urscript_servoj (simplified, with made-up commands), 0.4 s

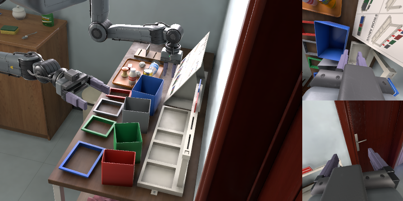R joints -33 19 -12 135 21 -12 6, 438 -246 1195, 100 0 -4, 0 -100 0, 94. L joints -5 -2 16 110 0 -105 94, 381 341 981, 0 -1 -100, 94 35 0, 29. Torso joints 627. Base. Camera 994 -856 1797, -40 70 -59, 83 56 9
right: servoj([-0.5831, 0.3400, -0.2172, 2.3476, 0.3666, -0.2119, 0.1018])
right: rq_move(0)
left: servoj([-0.0935, -0.0358, 0.2801, 1.9231, 0.0034, -1.8265, 1.6415])
left: rq_move(177)
set_torso([0.627])
set_base([0.000, 0.000, 0.0000])

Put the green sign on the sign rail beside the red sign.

right: servoj([-0.5826, 0.3386, -0.2180, 2.3457, 0.3674, -0.2101, 0.1007])
left: servoj([-0.1246, -0.1123, 0.6346, 1.9388, -0.0615, -1.7786, 1.3451])
